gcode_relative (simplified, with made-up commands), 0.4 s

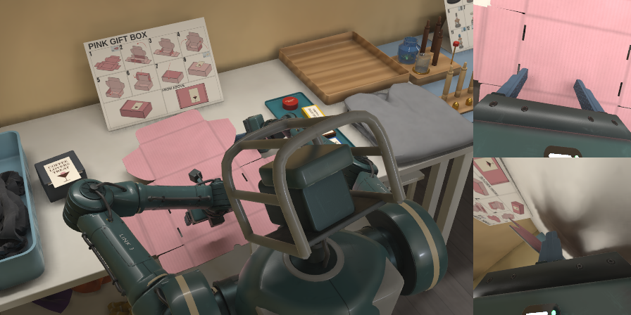R 758 -134 828, 58 69 -43, -52 -10 -85, 0. L 484 50 834, 59 2 -81, 3 -100 0, 90. Base. Camera -465 311 1823, 73 -27 -63, -38 -92 -4

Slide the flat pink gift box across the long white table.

T1 G91 G1 X0.0 Y0.0 Z0.0 A0.0 B0.0 C0.0 S0.4
T2 G91 G1 X57.7 Y1.3 Z-15.6
